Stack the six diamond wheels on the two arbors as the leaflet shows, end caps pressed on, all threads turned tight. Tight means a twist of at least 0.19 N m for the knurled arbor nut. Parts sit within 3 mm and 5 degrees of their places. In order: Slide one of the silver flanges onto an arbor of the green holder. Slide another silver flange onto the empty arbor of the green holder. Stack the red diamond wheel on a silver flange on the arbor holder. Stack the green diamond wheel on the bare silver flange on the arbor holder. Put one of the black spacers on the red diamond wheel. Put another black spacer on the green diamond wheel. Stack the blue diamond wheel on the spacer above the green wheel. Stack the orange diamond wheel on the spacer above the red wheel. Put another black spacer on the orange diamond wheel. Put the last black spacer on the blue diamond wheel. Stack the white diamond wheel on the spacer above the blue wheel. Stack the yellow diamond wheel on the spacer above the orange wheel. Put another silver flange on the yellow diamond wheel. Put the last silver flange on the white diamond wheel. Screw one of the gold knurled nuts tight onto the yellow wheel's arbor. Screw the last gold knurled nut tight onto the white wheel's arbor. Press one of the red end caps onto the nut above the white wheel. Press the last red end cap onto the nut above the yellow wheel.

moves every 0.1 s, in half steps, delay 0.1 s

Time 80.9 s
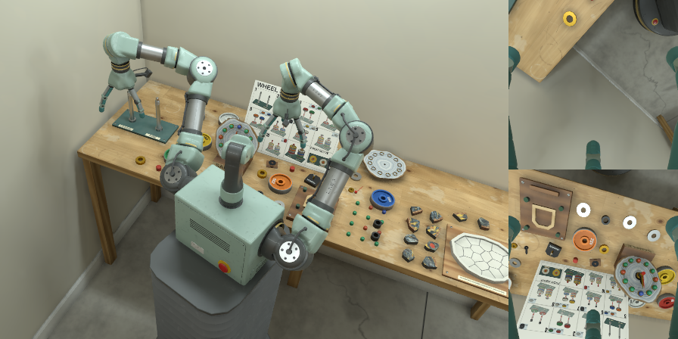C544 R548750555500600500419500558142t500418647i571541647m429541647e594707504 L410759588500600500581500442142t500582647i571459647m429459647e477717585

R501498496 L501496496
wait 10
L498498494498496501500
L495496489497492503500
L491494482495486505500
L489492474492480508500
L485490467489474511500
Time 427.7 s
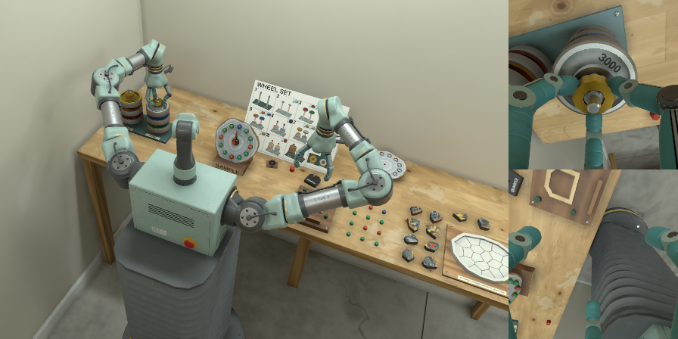C544 R579771542499600500451500413110t500437647i554531647m446531647e610731481 L424806660500600500595500470034t500526645i522488646m479489646e391746597

L500498496500648500500t500490496i489507495m511507495
L500498496498630500500t500501500i500501500m501500500
L500498496500598500500t500502500i501500500m499500500
L500500496500558500500t500503500i502499500m498499500
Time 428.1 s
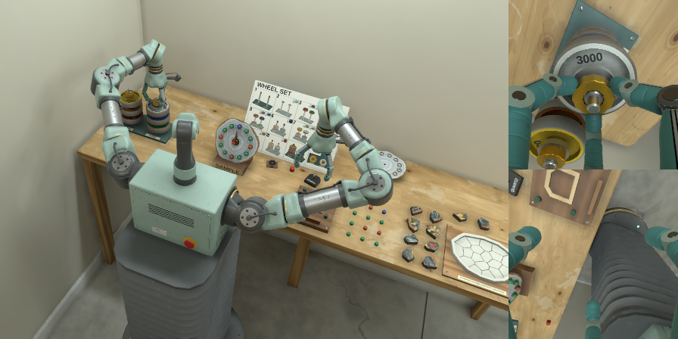C544 R579771542499600500451500413110t500437647i554531647m446531647e610731481 L424806660500600500555500416036t500527645i523487646m477488646e391745597

L500500496500528500500t500503500i502499500m498499500
Li502500500
Lt500501500
Lt500499500
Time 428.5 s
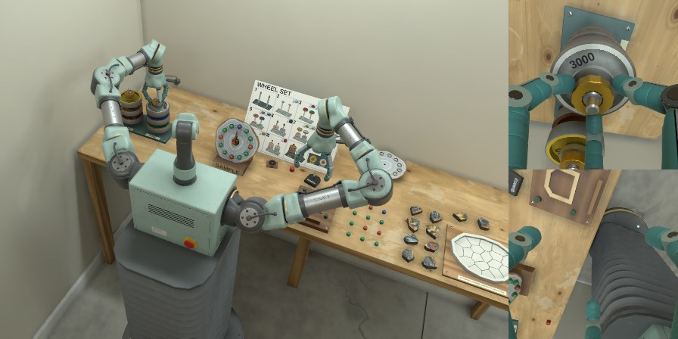C544 R579771542499600500451500413110t500437647i554531647m446531647e610731481 L424806660500600500538500408042t500530646i525486646m475487646e391745597

L498496496500492500500t500500501i502499500m498499500
L500496496500450500500t500501501m498498500
L500494496500402500500t500502501i502498500m498498500
L502494496502366500500m498498500
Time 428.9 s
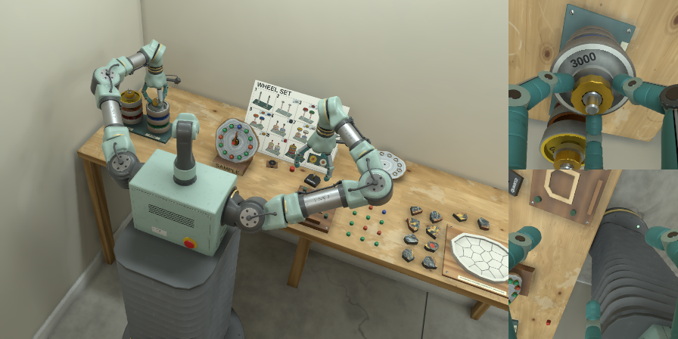C544 R579771542499600500451500413110t500437647i554531647m446531647e610731481 L424806660500600500550500414044t500530646i527485646m474486646e391745597

L500496498502350500500
L500496498502344500500t500501500
L498498498500342500500
L498498496500342500500
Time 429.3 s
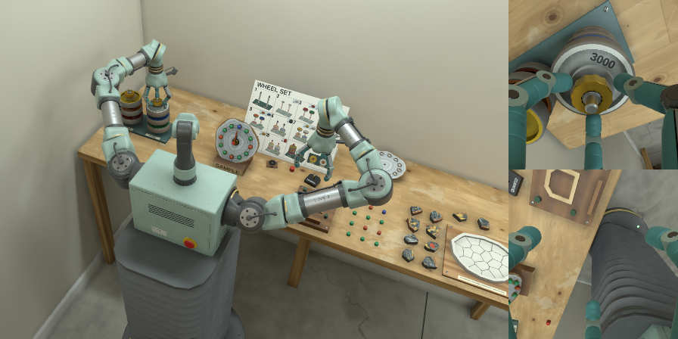C544 R579771542499600500451500413110t500437647i554531647m446531647e610731481 L424805660500600500599500489048t500532647i528484646m472484646e391746597

L498498498500342500500
L500498496500342500500
L500496498502342500500
L500496496502342500500
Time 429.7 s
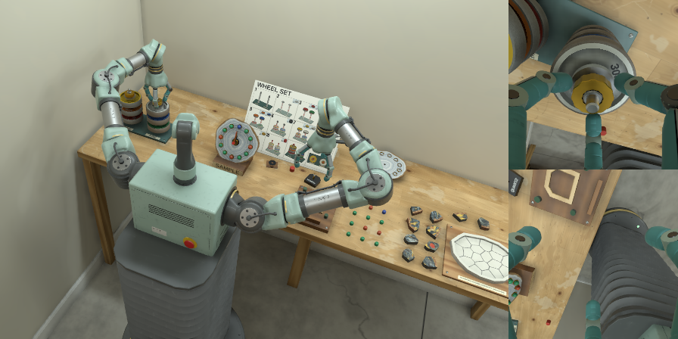C544 R579771542499600500451500413110t500437647i554531647m446531647e610731481 L424805660500600500579500562048t500532647i528484646m472484646e391747598

L500498496500342500500
L500498496500340500500
L500498498500340500500
L498498498500342500500
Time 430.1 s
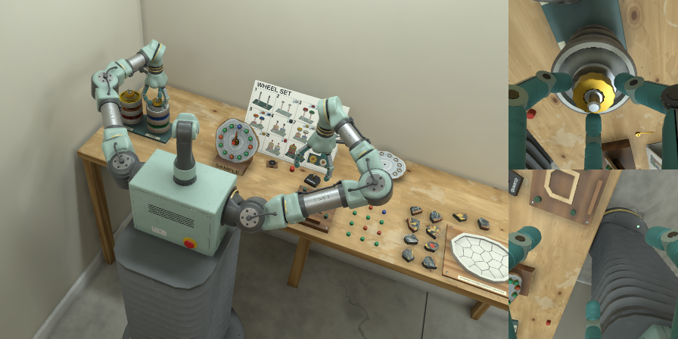C544 R579771542499600500451500413110t500437647i554531647m446531647e610731481 L424805660500600500502500600048t500532647i528484646m472484646e390749598

L498498498500342500500
L498498498500342500500
L500496498500342500500
L500496496500342500500
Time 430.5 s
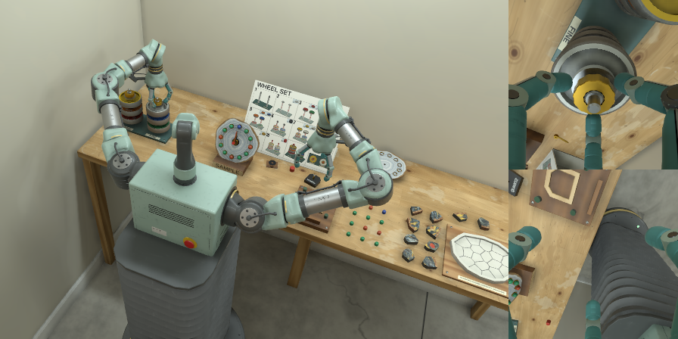C544 R579771542499600500451500413110t500437647i554531647m446531647e610731481 L424805660500600500424500564048t500532647i528484646m472484646e390751598

L500498496500342500500
L500498496500342500500
L498498498500340500500
L498498498500340500500
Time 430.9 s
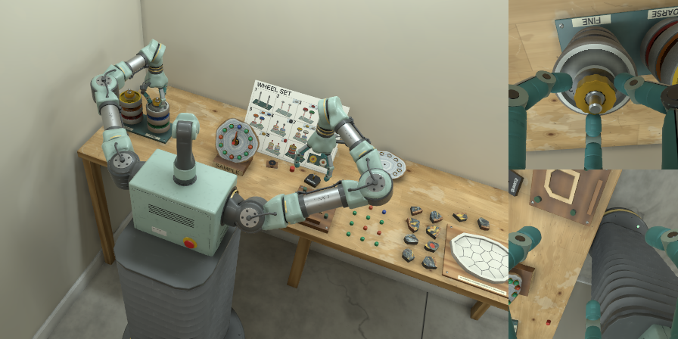C544 R579771542499600500451500413110t500437647i554531647m446531647e610731481 L424805660500600500402500482048t500532647i528484646m472484646e389753598

L498498498500344500500t500496500i497502500m503501500
L500498496500360500500t500495500i496502500m504502500
L500498496500384500500t500495500
L500496498500422500500t500495500i496502500m504502500
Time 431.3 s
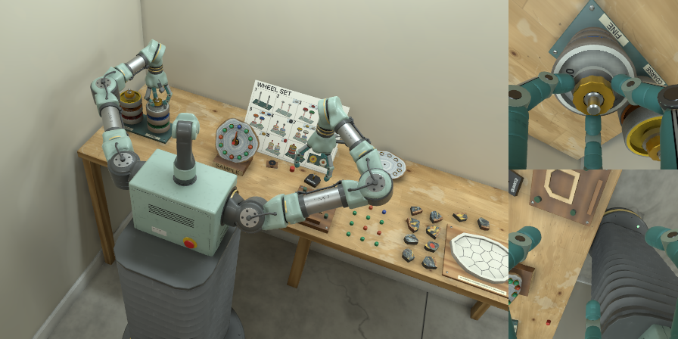C544 R579771542499600500451500413110t500437647i554531647m446531647e610731481 L424806660500600500448500414041t500528647i525486646m475485646e389756599

Lt500496500i496502500m501501500
Lt500500499i496502500m499500500
L500498496t500492497i491505497m509506497
Lt500486494i484509492m517511492
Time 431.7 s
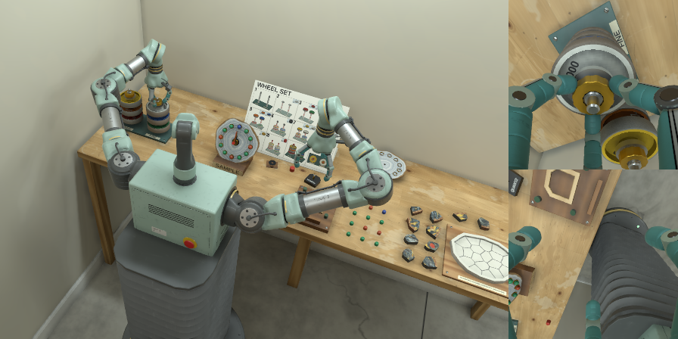C544 R579771542499600500451500413110t500437647i554531647m446531647e610731481 L424805660500600500471500404039t500527647i523487647m475485647e390756599

Lt500484494i483510491m519512491
Li483510491m519512491
L498496498500524500500t500482492i480512489m522514489
L500496498500568500500t500480491i477513487m524515487
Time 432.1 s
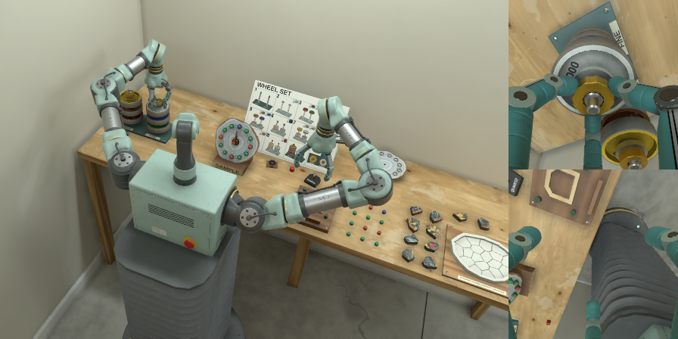C544 R579771542499600500451500413110t500437647i554531647m446531647e610731481 L424806660500600500471500404035t500525646i521488646m477486646e389757599

L500496498500608500500t500483492i480512489m521513489
L500496498500634500500t500486494i485510492m517510492
L500496498500644500500
L500496498500646498500
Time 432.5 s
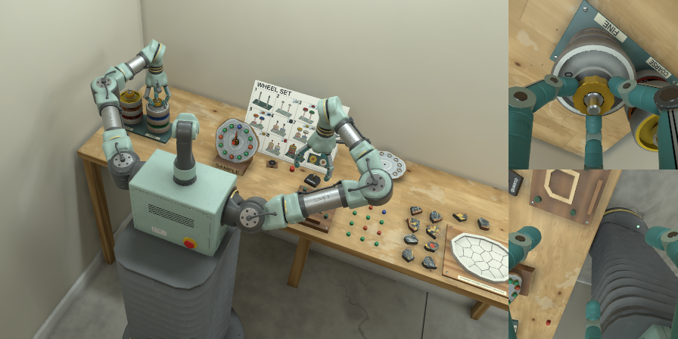C544 R579771542499600500451500413110t500437647i554531647m446531647e610731481 L424806660500600500424500435035t500525646i521487646m477487646e390755599

L500496498500646498500
L500496498500648498500t500484493i483511491m520510490
L500496498502648500500t500482492i481513489m522512489
L502496498502648500500t500480491i478514487m525513487
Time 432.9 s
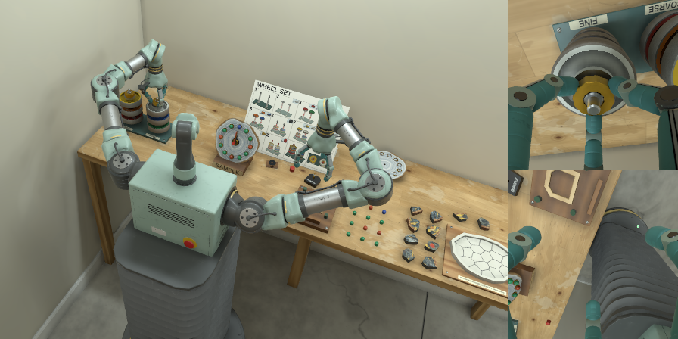C544 R579771542499600500451500413110t500437647i554531647m446531647e610731481 L424806660500600499401500512035t500525646i521488646m477487646e390753598

L502496498500648500500m524513487
L502496496500648500500
L502496496500648500500
L502496496500646500500
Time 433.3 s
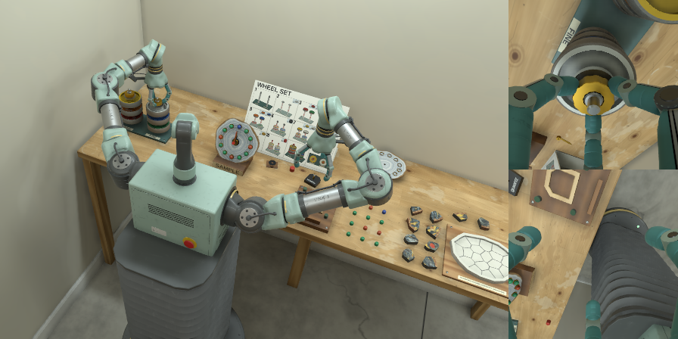C544 R579771542499600500451500413110t500437647i554531647m446531647e610731481 L424806660500600500441500581034t500525646i521488646m478487646e390750598

L502496496500646500500
L502496496500648500500
L502496496500648500500
L502496494500648500500
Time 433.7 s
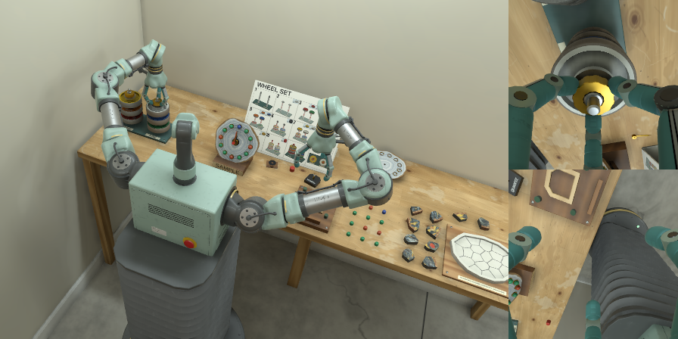C544 R579771542499600500451500413110t500437647i554531647m446531647e610731481 L424806660500600500519500598034t500525646i521488646m477487646e390749598

L502496494498648500500
L502496494498648500500
L502496494498646500500
L502496494500646500500
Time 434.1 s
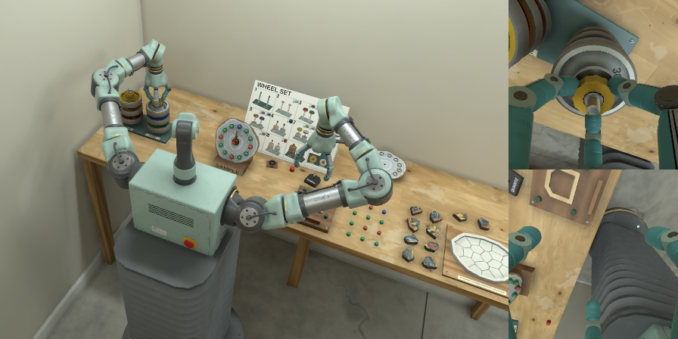C544 R579771542499600500451500413110t500437647i554531647m446531647e610731481 L424806660500600500590500543034t500525646i521488646m478487646e391747597

L502496494500646500500
L502496494500648500500
L500496494500648500500
L500496494500648500500
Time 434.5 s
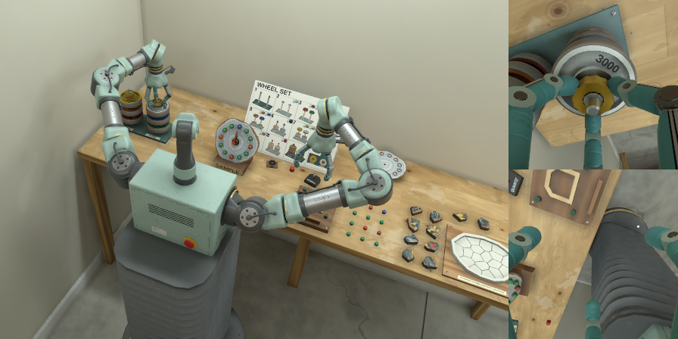C544 R579771542499600500451500413110t500437647i554531647m446531647e610731481 L424806660500600500596500473034t500525646i521488646m478487646e391746597

L500496494500638500500t500490496i488508494m512508494
L500496494500622500500t500501500i500501500m500501500
L500496494500590500500t500502500i501499500m499499500
L498496496500554500500t500503500i502499500m498499500
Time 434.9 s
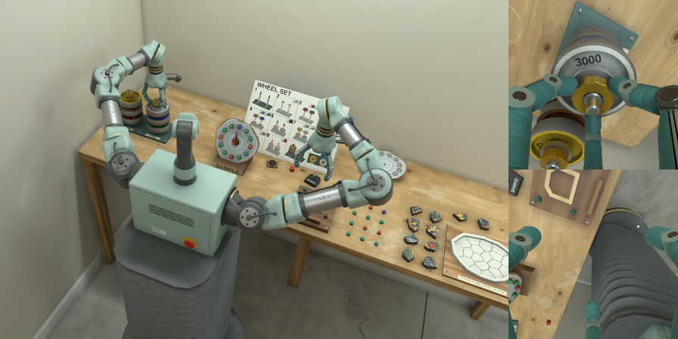C544 R579771542499600500451500413110t500437647i554531647m446531647e610731481 L424806660500600500547500412038t500526646i523486646m476486646e391744597

Lt500504500i503499500m498498500
Lm498498500
Lm499499500
Lt500502500i502499500
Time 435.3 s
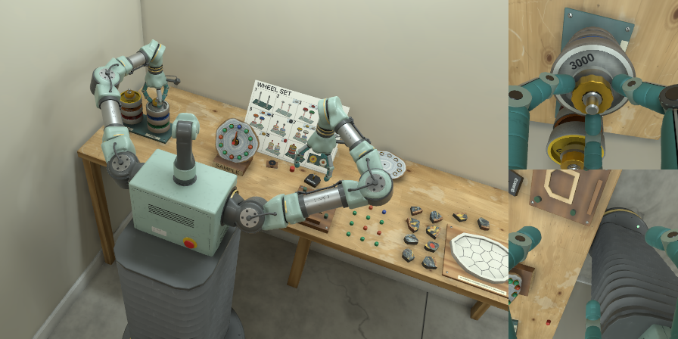C544 R579771542499600500451500413110t500437647i554531647m446531647e610731481 L424806660500600500537500407044t500530646i525485646m474484646e391744597

Li502499500m499500500
Li502499500
L500498496500474500500
L500498496500426500500
L500498496500382500500
L498498498500356500500
